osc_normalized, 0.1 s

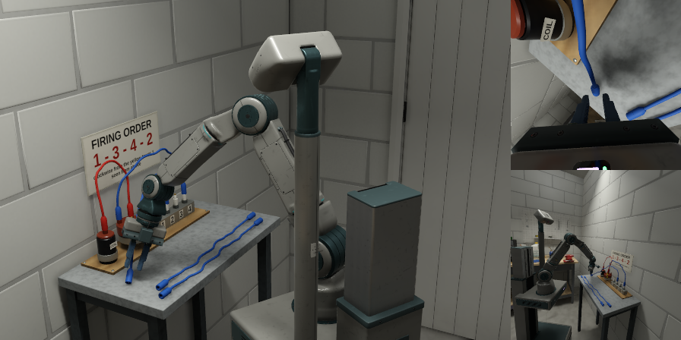R 426 378 55, -4 40 -91, -26 -89 -38, 25. Base. Camera -1043 820 850, 82 -47 -33, -50 -87 -2

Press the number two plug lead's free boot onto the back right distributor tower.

[0.016, 0.018, -0.050, 0.000, 0.000, 0.000, 0.55, 0.000, 0.000, 0.000]
